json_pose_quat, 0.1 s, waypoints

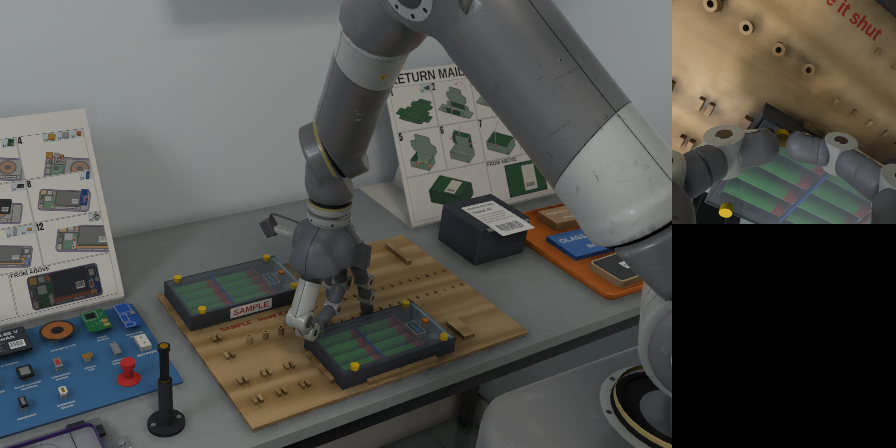R 555 100 44, -1 1 -100, 53 -85 -1, 4, tips 0 -16 158, 30 96 176, 0 12 160, -30 96 176. Camera -261 594 720, 75 -47 -47, -49 -87 7
{"arm": {"position": [0.555, 0.100, 0.044], "rotation": [0.006, -0.961, -0.276, 0.004], "gripper": 0.004, "thumb": [0.000, -0.016, 0.158], "index": [0.030, 0.096, 0.176], "middle": [0.000, 0.012, 0.160], "ring": [-0.030, 0.096, 0.176]}}

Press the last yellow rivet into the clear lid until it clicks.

{"arm": {"position": [0.555, 0.100, 0.036], "rotation": [0.003, -0.961, -0.277, 0.003], "gripper": 0.001, "thumb": [0.000, 0.003, 0.146], "index": [0.030, 0.097, 0.176], "middle": [0.000, -0.017, 0.138], "ring": [-0.030, 0.097, 0.175]}}
